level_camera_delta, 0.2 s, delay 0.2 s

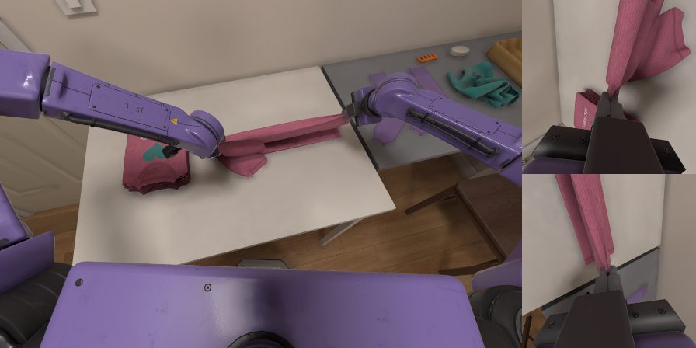R 272 541 487, -12 85 52, -20 -53 82, 5. L -149 541 383, -13 84 52, 20 54 -82, 5. Base. Head 2 63. Camera 1470, 0 89 45, 100 0 0

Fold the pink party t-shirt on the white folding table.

R509534468508500502499 L508534468508500502497 B500500500
